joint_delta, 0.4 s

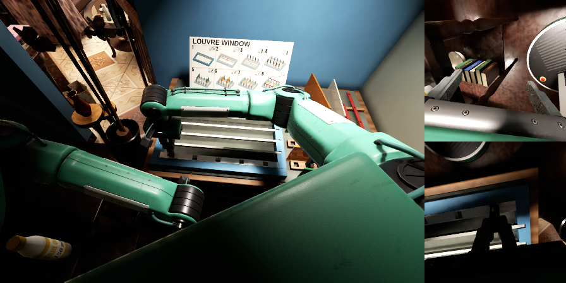R joints 58 22 -75 97 62 -95 -81, 541 -44 116, -1 1 -100, 49 87 0, 17. L joints 77 4 -120 123 -111 101 -97, 298 66 90, 16 46 -87, -66 -61 -44, 110. Torso joints 793. Base. Head -24 56. Camera 121 -29 713, 52 -23 -83, -40 -92 0

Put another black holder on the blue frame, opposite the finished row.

R494499496494493509496483 B500500500 E500500
